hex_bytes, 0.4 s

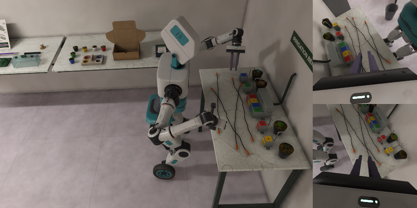R 325 1209 1005, 47 77 44, 82 -18 -55, 23. L 496 1173 1506, -12 81 -57, -94 9 33, 23. Base. Camera 1426, -4 71 71, 100 6 0

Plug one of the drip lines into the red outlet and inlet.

7C38E6A5C83A505662D125AA74293A8224E082AD21800800800
